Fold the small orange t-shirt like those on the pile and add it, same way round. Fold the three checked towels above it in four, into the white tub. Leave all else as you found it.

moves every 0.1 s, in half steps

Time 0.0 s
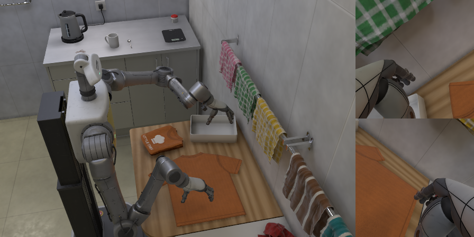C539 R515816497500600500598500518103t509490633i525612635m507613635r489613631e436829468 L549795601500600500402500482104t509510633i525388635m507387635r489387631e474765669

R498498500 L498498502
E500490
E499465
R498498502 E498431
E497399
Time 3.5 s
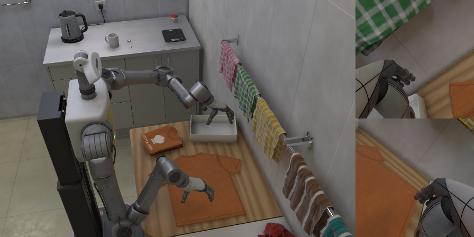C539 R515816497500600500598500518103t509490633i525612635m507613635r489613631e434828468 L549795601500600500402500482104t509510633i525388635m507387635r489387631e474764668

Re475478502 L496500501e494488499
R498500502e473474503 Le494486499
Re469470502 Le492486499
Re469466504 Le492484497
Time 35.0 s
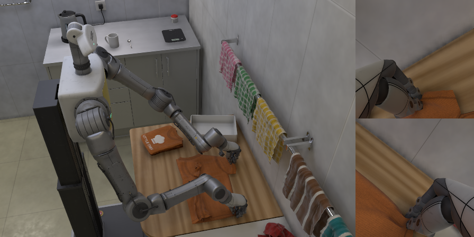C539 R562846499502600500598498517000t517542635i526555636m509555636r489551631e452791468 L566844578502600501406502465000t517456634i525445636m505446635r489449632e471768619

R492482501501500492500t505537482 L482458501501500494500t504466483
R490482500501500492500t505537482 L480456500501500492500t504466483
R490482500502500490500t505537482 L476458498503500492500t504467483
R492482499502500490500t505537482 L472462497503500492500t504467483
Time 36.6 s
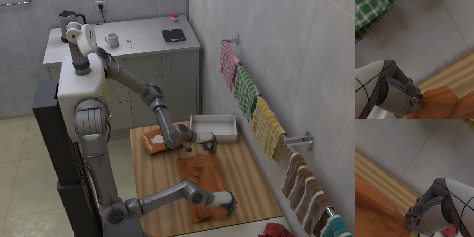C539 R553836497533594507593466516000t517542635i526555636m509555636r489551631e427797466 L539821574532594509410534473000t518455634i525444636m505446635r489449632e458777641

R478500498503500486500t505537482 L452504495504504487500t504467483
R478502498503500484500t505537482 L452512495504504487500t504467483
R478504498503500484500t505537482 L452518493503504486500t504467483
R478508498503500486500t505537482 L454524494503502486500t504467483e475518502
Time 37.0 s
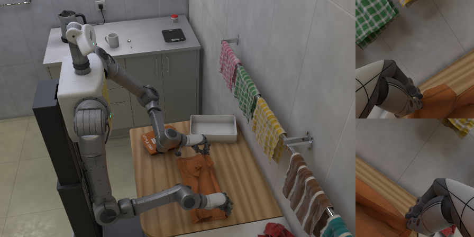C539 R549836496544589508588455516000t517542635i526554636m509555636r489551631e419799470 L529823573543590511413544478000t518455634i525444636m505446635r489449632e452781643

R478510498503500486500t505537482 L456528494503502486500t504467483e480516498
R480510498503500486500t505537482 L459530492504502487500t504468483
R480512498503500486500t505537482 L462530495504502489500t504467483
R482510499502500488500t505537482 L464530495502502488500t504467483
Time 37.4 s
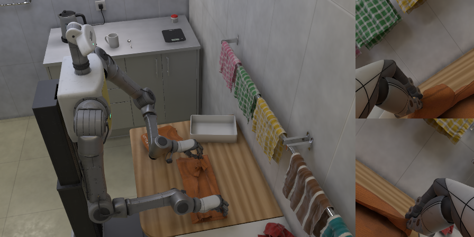C539 R545838496553584510583446515000t517542635i526554636m509555636r489551631e412801475 L521828571552585513418553480000t518455634i525443636m505446635r489449632e447785642

R482512497502500490500t505537482 L466534496502500490500t504467483
R484514499502500490500t505537482 L470536497502500490500t504468483
R486512497502500490500t505537482 L476534498501500492500t504468483
R490510500499500492500t505537482 L482528497501500494500t504468483e492508488
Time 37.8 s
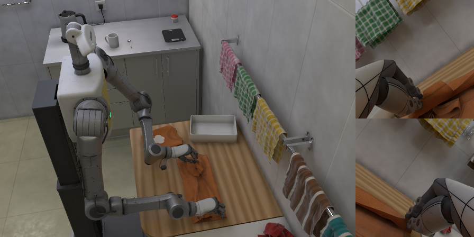C539 R542841495559580511579440514000t517542635i526554636m509555636r489551631e408802479 L515836571558581514422559481000t518455634i525444636m505446635r489449632e442788640

R492508501499500494500t505537482 L486522497501500496500t504468484m501510495e496504491
R494504501t505537482 L490514500501500496500t504468484
Rt505537482 Lt504468484
R498500500t505537482 Lt504468483
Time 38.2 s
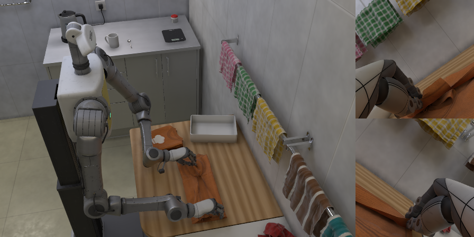C539 R541842495561579511577438514000t517542635i526554636m509555636r489551631e407802481 L513839570560579514423561481000t518455634i525444636m507446635r489449632e441789638

Rt505537482 Lt504468483
Rt505537482 Lt504468483
Rt505537482 Lt504467483
Rt505537482 Lt504467483
Rt505537482 Lt504468483
Rt505537482 L496502499t504468483
R496496499t505537482 L494508499t504468483
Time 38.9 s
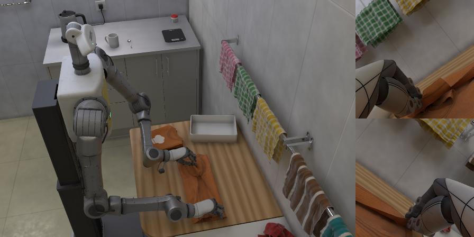C539 R541842495561579511577438514000t517542635i526554636m509555636r489551631e407802481 L513839570560579514423561481000t518455634i525444636m507446635r489449632e441789638

Rt505537482 L492508499t504467483
Rt505537482 L494504499t504467483
Rt505537482 Lt504467483
Rt505537482 Lt504467483
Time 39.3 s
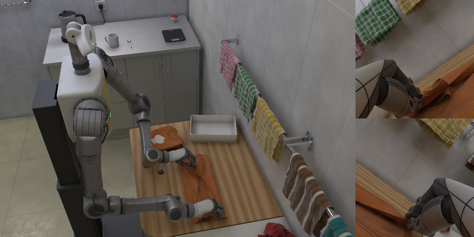C539 R541842495561579511578438514000t517542635i526554636m509555636r489551631e407802480 L513841570560579514423561481000t518455634i525444636m507446635r489449632e440790638

Rt505537482 Lt504467483
R498496502t504535483i494480491m497489494r500501500 Lt504469485i495521490m499509495r500499500
R494492501t502519491i498497498m498499497r500509501 L496494501t501485492i498508496m499498498r500491501
R492490501t498493498i500514500m498516499r500523501 L494490501t498510499i500488500m499485500r500481501
R492488501t496478500i501523500m498523500r500527500 L492490501t496524500i499478499m499472501r500473500
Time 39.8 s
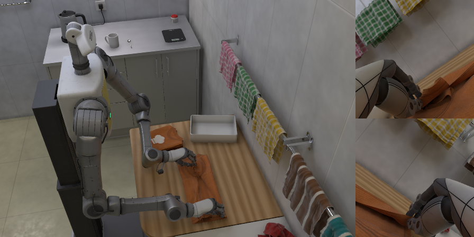C539 R540841495561579511578438514005t517542633i526562636m508564635r489567632e406802480 L512839570560579514423561481004t517457632i525438636m506437635r489435633e440790638

R492488501t496474501i499521500m498518500r500517499 L492492501t495528501i500476499m500477501
R492490501t497483500i499516499m499513500r500510499 L492490501t497518501i500484499r500489499
R490490500i499506499m500505500 L490490500t499506500i500494500r500496499
R490490500t500500499 L490490500
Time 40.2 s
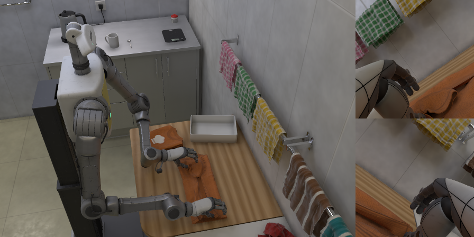C539 R539839494561579511577438514045t514520634i525581635m506581635r489581631e404801479 L511838569560579514423561481046t513481634i525418635m506419636r489419632e439790639

R490492500t500501500 L492492501t500499500i500501500
R494494501 L494494499
hold
hold
hold
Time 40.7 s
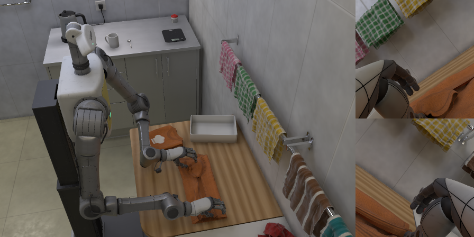C539 R538839494561579511578438514044t514521634i525581635m507581635r489582631e403801479 L510837569560579514423561481045t514480634i525419635m506419636r489419631e439790639

hold
R498496500
Re501508496 L498496502e508504503
Re499516494 Le509510506
Re500522490 Le509518508
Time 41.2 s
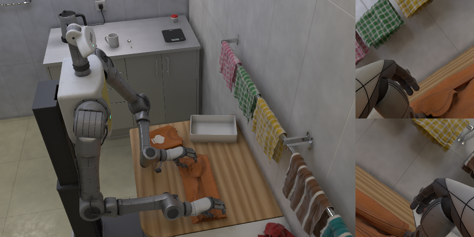C539 R538838494561579511578438514044t514521634i525581635m507581635r489582631e403802478 L510837569560579514423561481045t514480634i525419635m506419636r489419631e440791640

R500496502e500526488 Le507524507
Re501530486 Le507528507
Re499534484 Le509532508
Re499536482 Le511534508
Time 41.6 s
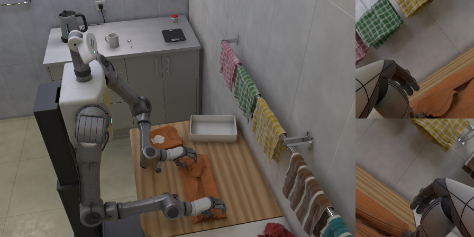C539 R538838494561579511578438514044t514521634i525581635m507581635r489582631e403809475 L510837569559579514423561481045t514480634i525419635m506419636r489419631e441797641

Re502538480 Le511536508
Re502538480 Le509536508
Re504538480 Le509536506
Re504536480 Le511534504
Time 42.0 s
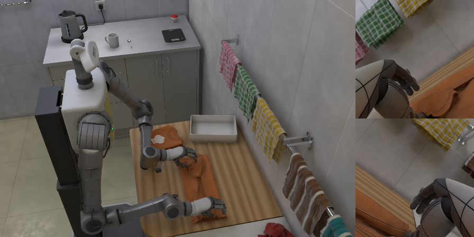C539 R538838494561579511578439514044t514521634i525581635m507581635r489582631e403816471 L510837569559579514423561481045t514480634i525419635m506419636r489419631e443804643

R498498502e505534483 Le511532504
Re505530485 Le509528504
Re506526487 L498500500e508526501
R498498500e506522491 Le506520501
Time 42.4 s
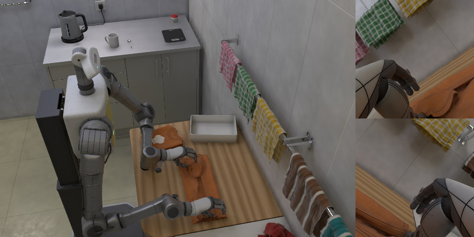C539 R538838494561579511578438514044t514521634i525581635m507581635r489582631e404823468 L510837569559579514423561481045t514480634i525419635m506419636r489419631e445810643

Re505516495
L498500502
hold
hold
hold
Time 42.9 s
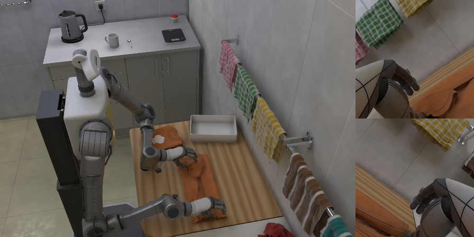C539 R538838494561579511577438514044t514521634i525581635m507581635r489582631e404825467 L510837569560579514423561481045t514480634i525419635m506419636r489419631e445812643

R496494499500498502500 L498494498500504502500
R494488499499496504500 L499486494499506506500
R491480496499492508500 L498478489498510510500
R487476494498490510500 L499472486497514514500
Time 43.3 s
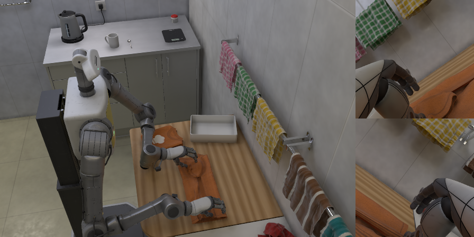C539 R537836494558581512579441517044t514521634i525581635m507581635r489582631e405823461 L510835568557581511420558484045t514480634i525419635m506419636r489419631e447811644

R483472493496486511500 L502468480499518516500
R481472492496484513500 L505468474499520518500
R481474494495484515500 L506472469496520520500e533480500
R480480496495484515500 L506478465496520520500
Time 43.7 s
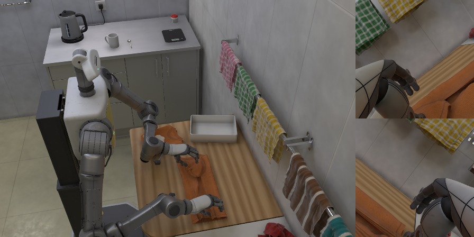C539 R533832492549586515582449527044t514521634i525581635m507581635r489582631e409814443 L510829562547588503412547495045t514480634i525419635m506418636r489419631e452808645

R482486497495482515500 L511482463499522516500
R482490497494478513500 L515486460501524514500
R482492499492476513500 L521490453503524515500e539470485
R482492499492476513500 L528492448503524515500e545466478
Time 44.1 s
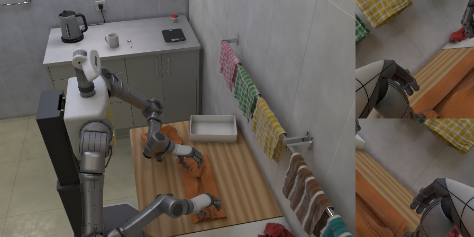C539 R530830491539591517582458539044t514521634i525581635m507581635r489582631e415800427 L513827554537593498408537508045t514480634i525419635m506418636r489419631e459803643

R482494499492476513500 L532492445502524513500e545466474
R480494498492476513500 L537492444502524513500e546466472
R480494500492476513500 L541492442502524513500e547462466
R481494503492476513500 L543492441501524514500
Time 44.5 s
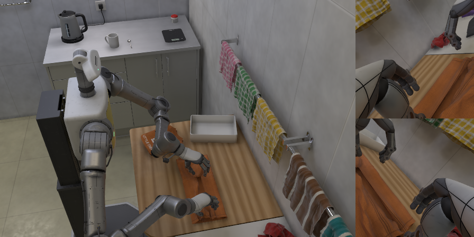C539 R526830491527595517577468555044t514521634i525581635m507581635r489582631e424783415 L520826542527596495407527525045t514480634i525419635m506418636r489419631e468795637

R484494501492476513500 L544492439501524514500
R484496501492476513500 L542494439502524513500
R484496501492476513500 L539496442502522511500
R484496501492478513500 L537498444502522511500e535456452
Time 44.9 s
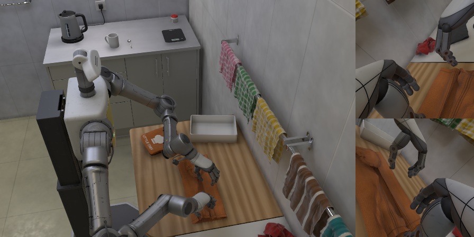C539 R522829491515598514567480571044t514521634i525581635m507581635r489582631e434765409 L530825527515599494411516544045t514480634i525419635m506418636r489419631e477787628

R484498501492480511500 L535500443504520509500e532456447
R483500503493482507500e542444495 L535504443505518507500e527462442
R483504503491482506500e536456501 L533510443503518507500e520470437
R485506503491482506500 L533514443503518507500e514472433
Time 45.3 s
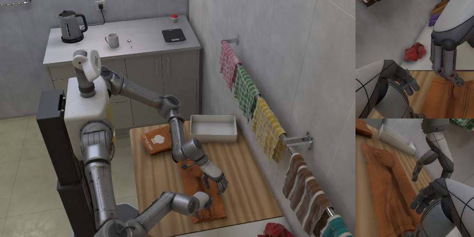C539 R518830491507599509558489581044t514521634i525581635m507581635r489582631e442753408 L537827515507600496418508556045t514480634i525419635m506418636r489419631e483779616

R485508505491482506500 L533518443503516505500e511470427
R485510505491482506500 L532522445503516505500e512462423
R487510506493484507500 L530522449503516505500e512450423
R487510504495486505500 L526518456503514505500e509448426
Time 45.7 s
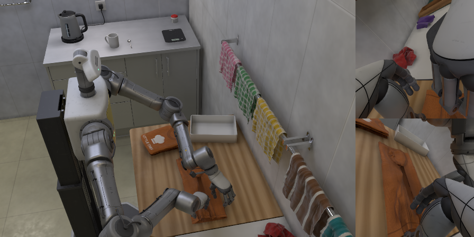C539 R516833491502600503547496588044t514521634i525581635m507581635r489582631e447750409 L544832503501600498425502566045t514480634i525419635m506418636r489419631e486771601

R489508504495490503500 L518514469504510503500e503460438
R493504505496492501500 L512508480502506500500e498476453
L506502491e497488471
hold
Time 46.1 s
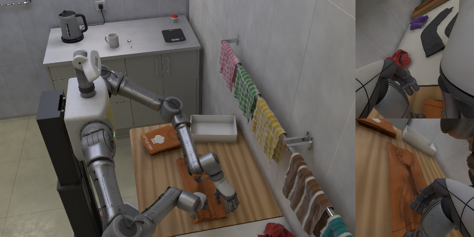C539 R515834492500600500542499591044t514521634i525581635m507581635r489582631e449750410 L547834497500600500429500570045t514480634i525419635m506418636r489419631e486764591

hold
hold
hold
hold
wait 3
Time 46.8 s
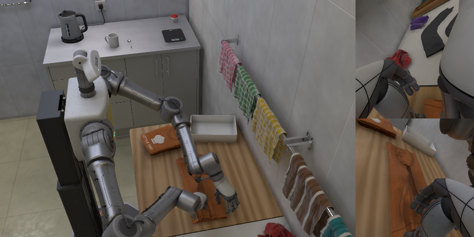C539 R515834492500600501542499591044t514521634i525581635m507581635r489582631e449750410 L547834497500600500429500570045t514480634i525419635m506418636r489419631e486764591

R498502502 L495500503500502500500
R495506503500498500500 L495506503e499494494
R495512505500496502500 L495512505500504500500e499492492
R495516505500494500500 L495516505500506500500e499494492
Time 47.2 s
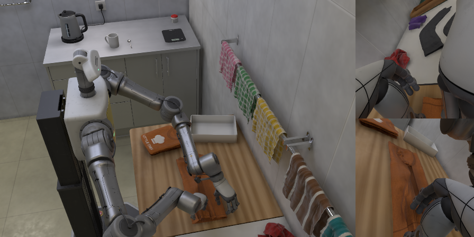C539 R514836492500600501541500591044t514521634i525581635m507581635r489582631e450751410 L547836498500600500430500571045t514480634i525419635m506418636r489419631e486763591

R495520505498492500500 L495518505500506500500e496504491
R493524505498492500500 L493522505500508498500e496508491
R493520505500494500500 L493520505
R493518507500494500500 L495518507500506500500
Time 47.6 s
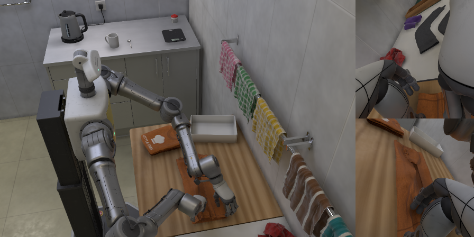C539 R514841493500600500535500593044t514521634i525581635m507581635r489582631e451754411 L546841498500600500434500575045t514480634i525419635m506418636r489419631e486764591

R495514505 L495514505
R497510504 L495510503500504500500
R498504502500498500500
hold
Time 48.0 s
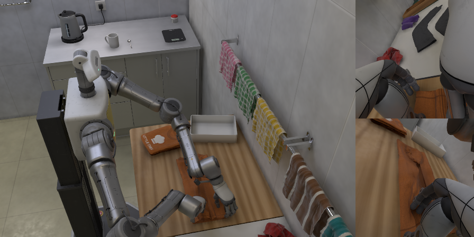C539 R513843493500600500533500594044t514521634i525581635m507581635r489582631e452756412 L546843499500600500435500576045t514480634i525419635m506418636r489419631e485766591

R498496502
hold
L495498503
R498500502 L495500503
R498504502 L497504504
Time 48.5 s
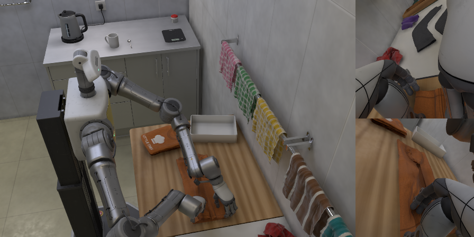C539 R513843493500600500533500594044t514521634i525581635m507581635r489582631e452756412 L546843499500600500435500576045t514480634i525419635m506418636r489419631e485766591

R498506502 L498504502
R498506502 L496504501
R497506504 L496504501
R497506504 L498506502
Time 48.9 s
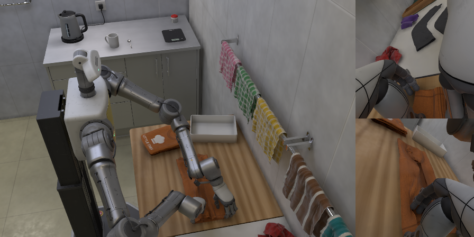C539 R513845493499600500533500594044t514521634i525581635m507581635r489582631e452757412 L546845499500600500435500576045t514480634i525419635m506418636r489419631e485767590

R498506502 L498506502
R498506500 L495506503
R498506502 L495504503
R498506502 L497504504
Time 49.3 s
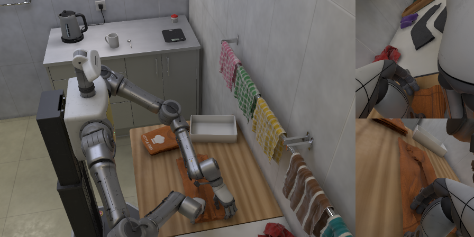C539 R513846493500600500533500594044t514521634i525581635m507581635r489582631e452758412 L546846499500600500435500576045t514480634i525419635m506418636r489419631e484768590

L498506502
hold
Rm500501500 Li499500501
hold
R496504499i500501501
Lt500500501i500499500
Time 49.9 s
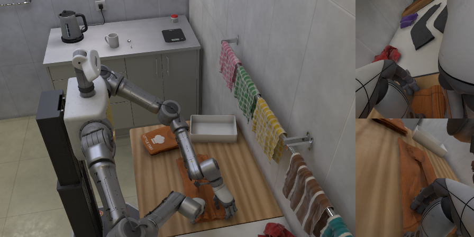C539 R513846493500600501533499594044t514521634i525581636m507581635r489582631e452758412 L546846499500600500436500576045t514480634i525420636m506418636r489419631e484768589

Ri500500501r500499500 Li500502500m500501500r500501500
R497506504t501504501i500496500m500496501r500496500 L495504505t501496500i500506500m500505500r500504500
R499506506i500494500r500495500 L495504507t501494500r500505500
R499506508t501504500i500494500m500496500r500495500 L492506509i500506500m500505500r500505500
R499504508t501505500i500495500m500495500r500495500 L492504511t501495500i500507500m500505500r500505500
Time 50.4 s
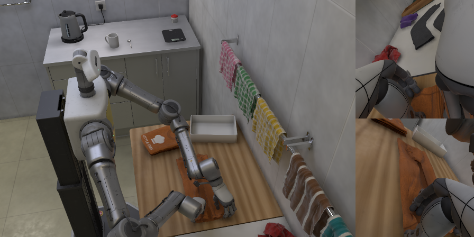C539 R514846494500600501533499594037t514524635i525577636m507577635r489577631e452759413 L545846499500600500436500576037t514477634i525425636m506423636r489423631e484768590

R499506508t501505500i500494500m500495500r500495500 L492504511t501495500i500506500m500505500r500505500
R499506508t501504500i500495500r500495500 L492506509t501496500i500507500m500505500r500505500
R499506508t501505500i500495500m500496500r500495500 L492506509t501496500i500507500m500506500r500505500
R499506508t501505500i501495500m500496501r500495500 L492506509i500507500m500505500r500505500
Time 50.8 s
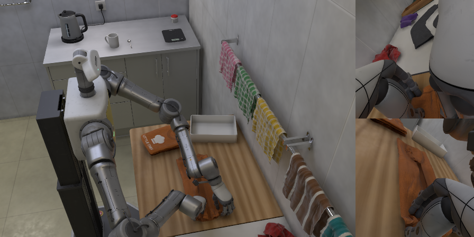C539 R514846496500600501534499594024t515530634i524569635m506570635r489570631e453761413 L544846501500600500435500576022t515470634i525433636m506430636r489430631e485768593

R499506506t501505500i501496500m500496501r500495500 L490506508t500497501i500507500m500506500r500505500
R499506506t501505500i500496500m500496501r500495500 L490506508t500497501i500507500m500506500r500505500
R497508508t501505500i500496500m500496500r500495500 L490506510t500497500i500507499m500506499r500505500
R497508508t501505500i500496500m500496500r500495500 L490506510t501496500i500508499m500506500r500505500
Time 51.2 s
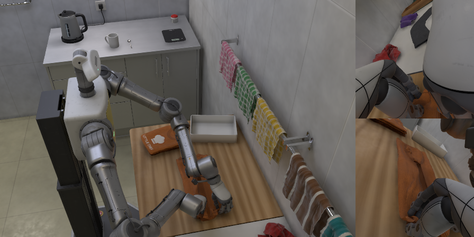C539 R515846498500600501533499594011t516536635i524563635m506563635r489564631e453762414 L543846502500600500436500576009t516464634i525441636m506438635r489436631e485769595

R497506506t501505500i500497501m500496501r500495500 Lt501496500i500507499m500505500r500505500
Rt501506500i500497501m500496501r500495500 Li500502499m500505500r500505500
R496508501t501507500i500496501m500496501r500495500 Lt501495500i499501499m500506499r500505500
Rt501508499i500495500m500495500r500495500 Lt500499500i499500499m500507499r500505500
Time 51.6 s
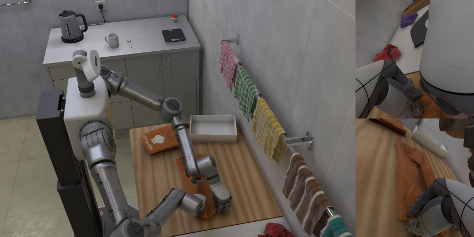C539 R515846499500600501533499594003t516539635i524558636m506558636r489558631e454762414 L543846503500600500435500576004t516463635i525444636m507442636r489442631e485769596

Ri500494499m500495500r500495500 Lm500507499r500505500
R494508497t501504498i500498499m500494499r500495500 Lt501492498i499506498m500503498r500505500
R494506497t501509498i500496499m500498499 Lt502478493i498512495m499506496
Rt503523492i498489496m500495497 Lt504467487i496518492m499509494
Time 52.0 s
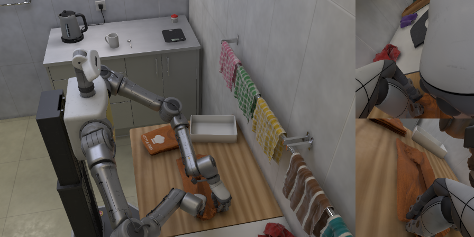C539 R515846499500600500533500594001t516538636i525556636m507555636r489552632e454762414 L543846503500600500435500576003t516464635i525446636m507443636r489448632e485769596

R496506499t504535485i496482492m499492495 L497506504t505462483i494520491m499512494
Rt505540481i495480490m499490494 Lt505462483
Rt505539481 Lt505463483
Rt505539482i497479490 Lt505462483
Rt505538482i496479490m499490495 Lt505462483i493519491m498513493
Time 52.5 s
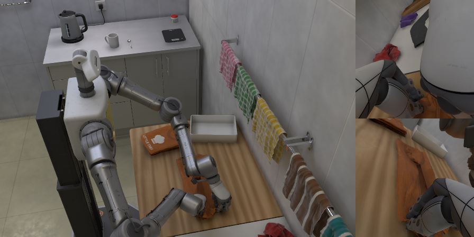C539 R515846498500600500533500594000t517541635i524556636m507556635r489552632e454762414 L543846503500600500435500576001t516462635i527447635m507443637r489449631e486769596

Rt505538482 Lt505462483
Rt505538482 Lt505462483i493520490
Rt505538482 Lt505463483
Rt505538482 Lt505463483
Rt505538482 Lt505464483
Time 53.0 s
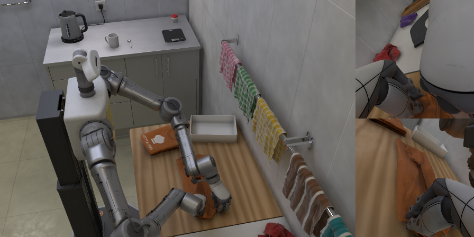C539 R515846498500600500533500594000t517541635i525556636m506556635r489552632e454762414 L542846503500600500435500576000t517461635i526445636m504444636r489449631e486769597

R496502499t505538482 L498502502498500500500t505464483
R496496501498500500500t505538482 L499496504t505464483
R495486503496500499500t505538482 L499484506496500499500t505464483
R493472507494500499500t505537482 L501472508496500499500t505464483e507484518
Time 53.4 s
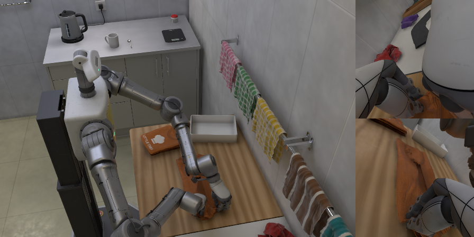C539 R514845498500600499534501594000t517542635i526556636m506555635r489552632e454762414 L543845503500600499435501576000t517461635i526445636m504444636r489449631e486769598

R490460510494500499500t505537482 L500460512494500499500t505464483e514474525
R489454514492500499500t505537482 L497454516492500499500t505464483e515474531
R491454517492500499500t505537482 L496454520492500499500t505464483
R491454517492500499500t505537482 L498452520492500499500t505464483
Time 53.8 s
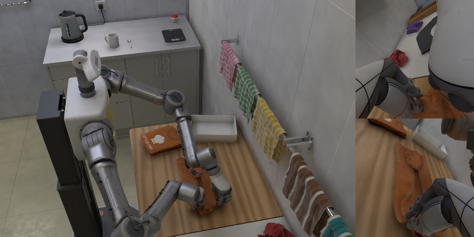C539 R513835501501600493534506594000t517542635i526556636m506555635r489552632e454759414 L543835506501600494435506576000t517461635i526445636m504444636r489449631e489764606

R490456519494500499500t505537482 L498454520492500499500t505464483
R490456523494500499500t505537482 L498456524494500499500t505464483
R491456527494500499500t505537482 L497456528494500499500t505464483
R490456531494500499500t505537482 L495456530494500499500t505464483
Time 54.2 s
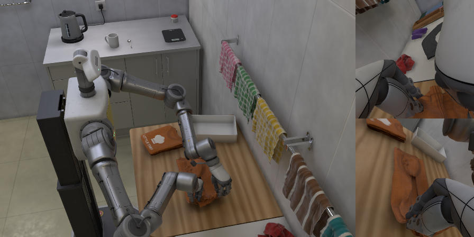C539 R511826505502599489534510594000t517542635i526556636m506555635r489552632e457756414 L543826511502599489435510576000t517460635i526445636m504444636r489449631e490761615

R490458533494500501500t505537482 L494458531494500501500t505464483
R490460535492500501500t505537482 L494460533494500501500t505464483i493523489
R490462535492500499500t505537482 L493464537494500499500t505464483e502482545
R489466537494500499500t505537482 L493468537494500499500t505464483
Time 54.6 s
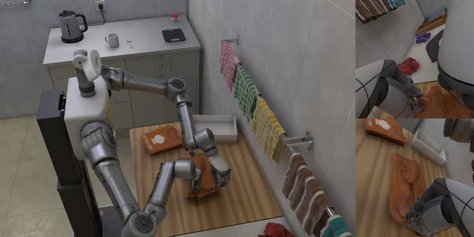C539 R510818512503599484534514593000t517542635i526556636m506555635r489552632e463757417 L542818518503599485435514575000t517460635i527445636m504444636r489449631e491758625

R489470537494500499500t505537482 L493470537492500499500t504464483
R491472537492500499500t505537482 L491472539492500499500t504464483
R491474539492500499500t505537482 L491476539492500499500t504464483
R490478543492498499500t505537482e532560545 L491478537494502499500t504464483
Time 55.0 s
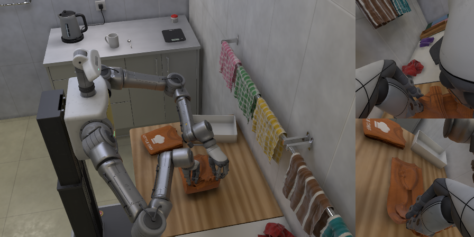C539 R508813518503598480534518592000t517542635i526556636m506555635r489552632e470760423 L541814524504598480435518574000t517460635i527445636m504444636r489449631e489758635

R490480543494498499500t505537482e500660579 L491480537494502501500t504464483
R490480541494500499500t505537482e477722626 L491480539494500501500t504465483
R487482536492502499500t505537482e477698650 L492482541494500499500t504465483
R486482542490502498500t505537482e501626638 L490480545492500499500t504465483
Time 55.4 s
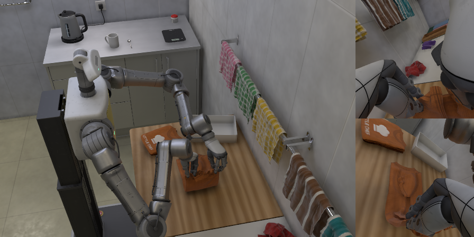C539 R507809527504597476534522591000t517542635i526556636m506555635r489551631e468796445 L540809533505597475436522573000t517460635i527445636m504444636r489449631e487757645

R487482546490500498500t505537482e526556600 L489482549492500499500t504464483
R489484547492500499500t505537482e543504555 L489486547494500499500t504465483
R490490541492500499500t505537482e548476525 L493490539494500499500t504465483
R492492531494500499500t505537482e541470510 L493492529t504465483
